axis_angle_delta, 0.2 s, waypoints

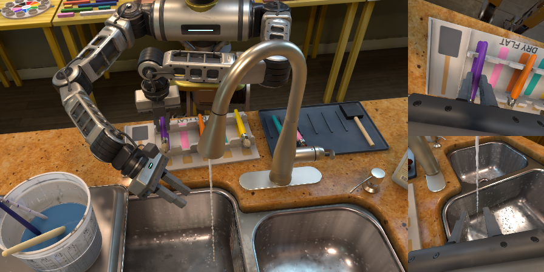R 592 -10 966, 20 78 -59, 98 -13 16, 30. L 373 -92 985, -4 -1 -100, -24 97 0, 15. Base. Camera 1045 102 1626, -70 -8 -71, -8 100 -4

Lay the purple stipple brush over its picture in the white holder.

right position: 0.0 0.0 0.0; rotation: 0.94 -0.29 0.16 0.3
left position: -0.2 0.0 -2.6; rotation: 0.76 -0.16 -0.63 0.1; gripper: 2.7
base: 0.0 0.0 0.0
